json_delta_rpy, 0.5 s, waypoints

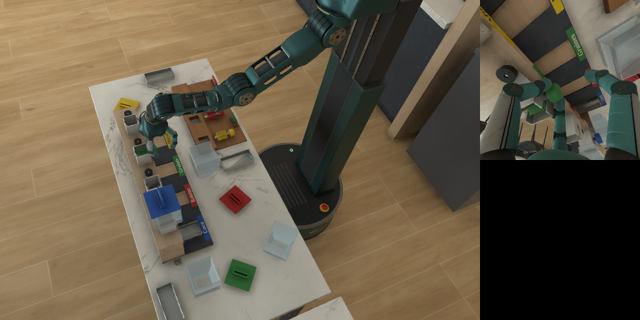R 681 11 166, 2 16 -99, -48 87 12, 51, tips 0 -24 152, 47 27 153, -19 11 153. Base. Camera 788 850 1347, -26 -49 -83, -92 38 6

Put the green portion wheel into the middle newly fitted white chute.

{"arm": {"position": {"x": -0.5, "y": -3.0, "z": -0.8}, "rotation": {"roll": 0.0, "pitch": -0.1, "yaw": 2.1}, "grip": 0.25, "thumb": {"thumb_x": 0.0, "thumb_y": 5.5, "thumb_z": 1.1}, "index": {"index_x": 0.3, "index_y": 0.2, "index_z": 0.0}, "middle": {"middle_x": 4.6, "middle_y": -2.7, "middle_z": -1.9}}, "base": {"forward": 0.1, "left": 0.0, "turn_left": 0.0}}
